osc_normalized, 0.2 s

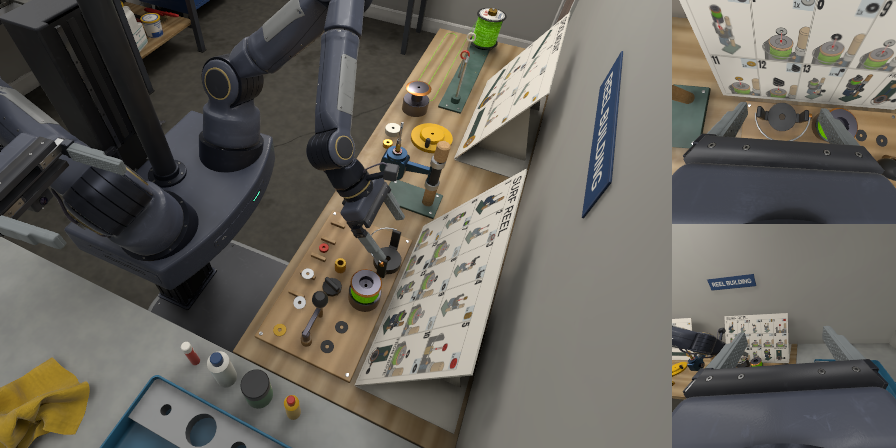R 216 -310 413, 99 13 -7, 13 -99 -2, 110. L 524 28 104, 61 0 -80, -1 -100 0, 104. Base. Camera 624 -494 802, -24 57 -79, 91 41 2

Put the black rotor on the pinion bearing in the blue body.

[0.000, 0.000, 0.000, 0.000, 0.000, 0.000, -1.00, -0.001, -0.004, -0.037, 0.000, 0.000, 0.000, -0.88, 0.000, 0.000, 0.000]
